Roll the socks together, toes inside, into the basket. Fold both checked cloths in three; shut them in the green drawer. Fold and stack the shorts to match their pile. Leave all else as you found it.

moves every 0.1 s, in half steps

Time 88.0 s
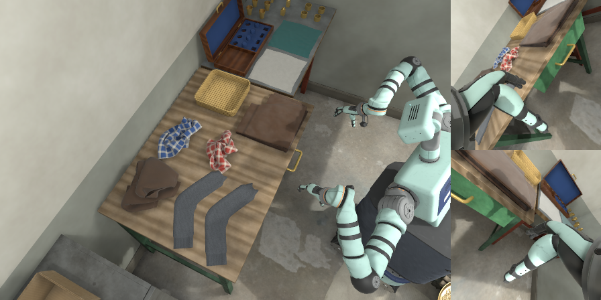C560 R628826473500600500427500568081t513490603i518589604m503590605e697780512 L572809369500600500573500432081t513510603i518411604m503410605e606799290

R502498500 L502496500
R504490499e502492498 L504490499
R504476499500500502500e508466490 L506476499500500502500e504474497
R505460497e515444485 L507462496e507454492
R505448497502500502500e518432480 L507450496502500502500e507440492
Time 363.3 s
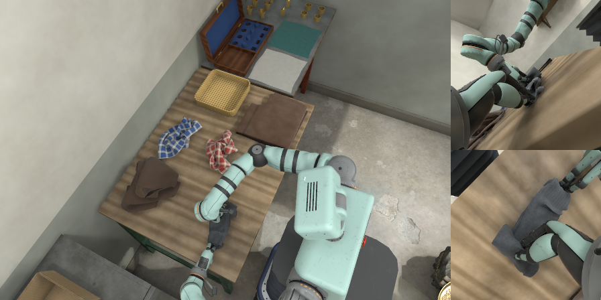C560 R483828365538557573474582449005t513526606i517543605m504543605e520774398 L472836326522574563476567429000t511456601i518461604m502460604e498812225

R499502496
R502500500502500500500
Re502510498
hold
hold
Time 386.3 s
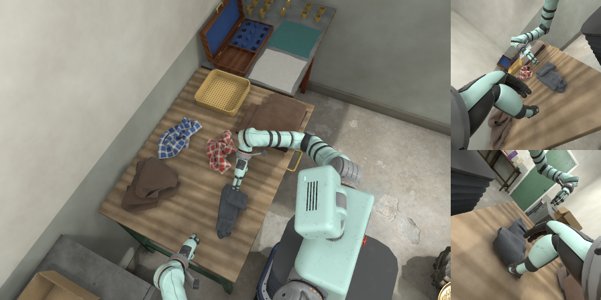C560 R501819391491597479461477411062t513502605i518576606m503576605e578808432 L460795318508597524472525408023t512479604i518445606m504443606e478769222

R504510499495502503500 L525532521515502495500t500489500i500508499m500506499
R504510497493504504500 L528540525517502494500t500496500m500505500
R502512498493504504500 L528544527519502494500t500496500i500501500
R502512498493504504500 L530546526521502494500t501497499i500503499m500501500
R502514498493504504500 L530546524521500494500t501488496i500509497m500504498
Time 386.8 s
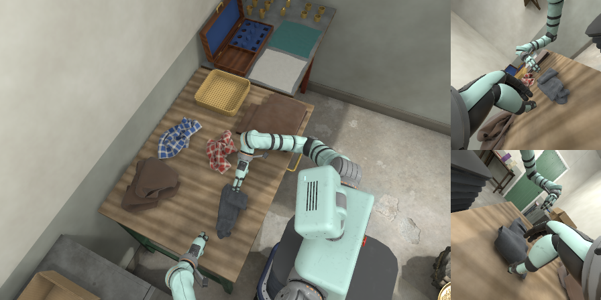C560 R501823391487595472459469414062t513502605i518576606m503576605e581813429 L467807326514590541472543414007t513471604i518452605m504450605e481784222

R501512496493504506500 L528546525521500494500t500498499i500501499m500501499
R501512496491504506500 L528546525519502494500t501493498i500503499m500503499
R501514496491502504500 L528548525515502495500t501489496i499506498m500504499
R501514496493502504500 L527548523514502497500t502487495i499508497m500505498
R499512494493502504500 L527548523508500498500t499507503i500495502m500497502
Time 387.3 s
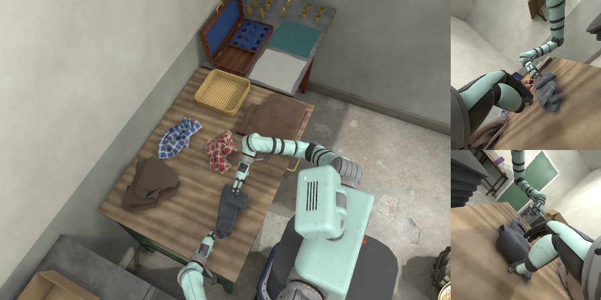C560 R500827389483592465458461418062t513502605i518576606m503576605e584818425 L474821333518582554473557423000t513462602i517455604m504455603e488802226

R498512490491500504500 L525546523m500496502e510532518
R496512489491500506500 L525544521500500500500e508526517
R496512489493500506500 L523542520
R498510490495500503500 L517532515
R498506492 L512522510
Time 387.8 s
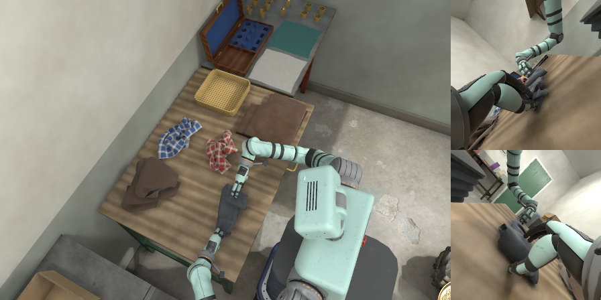C560 R499831386479589458460454421062t513502605i518576606m503576605e585822420 L480833338519582555474558423007t512470605i517451605m504451605e491810230

R499500496498500500500 L509512504
R502498498 L504502499
hold
Lt501502500
hold
L502498500
L502500500
Lt501503500
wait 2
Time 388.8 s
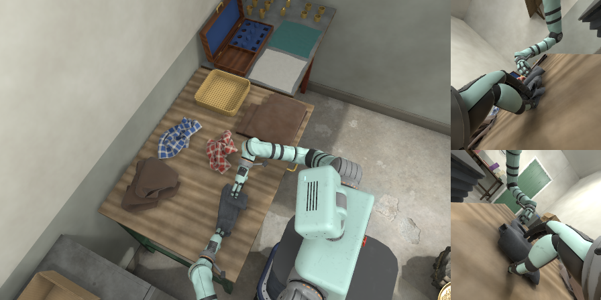C560 R499831386479588458460453421061t512502605i518576606m503576605e584823420 L480834339519582555474558423006t513469603i517451605m504451605e491811231

Rt501499500 L502500500t500504501
hold
Lt500501500i500503499m500501499
Lt501496499i500506498m500502499
Lt501492497i500508497m500504498
Rt501502500i500499500m500497500 Lt501491497i500507497
R502500502t500504500i500497500m500495500 L502498500
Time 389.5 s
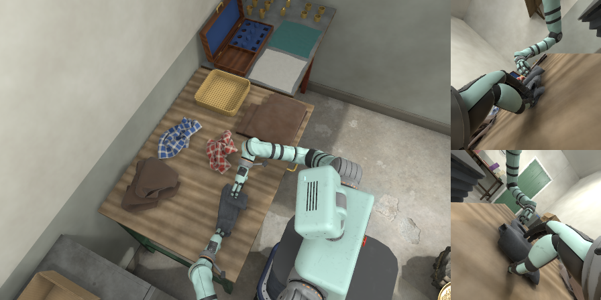C560 R499831386479588458460453421061t513503605i518576606m503576605e584823420 L480835339519582554474558423000t513464602i518456603m504455603e492811231

R502502502498500502500e500508490 L502498500t501496499i500503499m500501500
R502504500t500504500i500497500m500495500 L502500500t501497499
R499504496t500504500i500497500m500495500 Lt501499500i499502500m500500501
R499504494498500500500t500504500i500497500m500495500 Lt500501501i499501500m500499501
Rt500504500i500497500m500495500 L500500500t500502501i499500500
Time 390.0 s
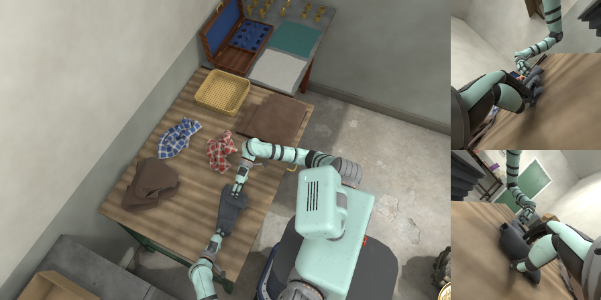C560 R499832386479588458461452421048t513509604i518572606m503568606e584824419 L480835339519582555474558423000t513464602i517456604m504455604e492811231

R499504496t500504500i500496500m500495500 Lt500502501
R499504494t500504500m500495500 Lt500503501
R499502494498500500500t500504500i500496500m500494500 L502500500t500504502i501500501m500499501
R499502496t500504500i500495499m500494499 L500502500t500505502
R499502496496500503500i500494499m500494499
